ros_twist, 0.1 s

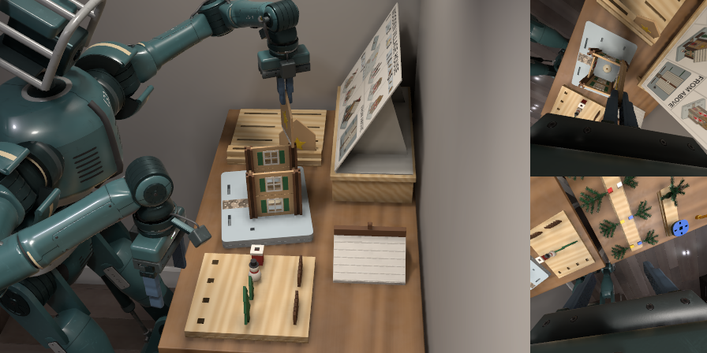R 423 -322 329, 0 0 -100, 0 -100 0, 84. L 433 319 306, 0 1 -100, 85 52 0, 5. Base. Camera 902 -1099 1202, -28 75 -60, 95 31 -6

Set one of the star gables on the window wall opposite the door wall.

right_twist: {linear: {x: 0.000, y: 0.000, z: 0.000}, angular: {x: 0.00, y: 0.00, z: 0.00}}
right_gripper: {position: 0.084}
left_twist: {linear: {x: 0.064, y: -0.065, z: -0.066}, angular: {x: -0.03, y: -0.01, z: -0.50}}
left_gripper: {position: 0.000}
cmd_vel: {linear: {x: 0.000, y: 0.000}, angular: {z: 0.00}}
